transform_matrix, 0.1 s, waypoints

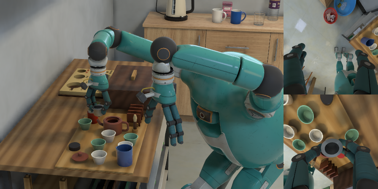R 499 -226 123, 1 0 -100, 28 -96 0, 34, tips 0 -25 144, 12 26 146, -12 25 146. L 547 275 273, 0 0 -100, 0 -100 0, 126, tips 0 75 145, 12 -74 147, -12 -74 147. Base. Camera 1206 1230 876, -48 -78 -39, -85 53 0
right matrix: 0.959 0.284 0.010 0.499 0.284 -0.959 -0.001 -0.226 0.009 0.004 -1.000 0.123; gripper: 0.034; thumb: 0.000 -0.025 0.144; index: 0.012 0.026 0.146; middle: -0.012 0.025 0.146
left matrix: 1.000 -0.001 -0.001 0.547 -0.001 -1.000 -0.001 0.275 -0.001 0.001 -1.000 0.273; gripper: 0.126; thumb: 0.000 0.075 0.145; index: 0.012 -0.074 0.147; middle: -0.012 -0.074 0.147
base: 0.000 0.000 0.000

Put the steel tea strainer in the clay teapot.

right matrix: 0.879 0.477 0.010 0.454 0.477 -0.879 0.001 -0.222 0.009 0.004 -1.000 0.133; gripper: 0.020; thumb: 0.000 -0.018 0.143; index: 0.012 0.020 0.145; middle: -0.012 0.021 0.145
left matrix: 1.000 -0.001 0.000 0.547 -0.001 -1.000 -0.001 0.275 0.000 0.001 -1.000 0.273
base: 0.000 -0.001 -0.001
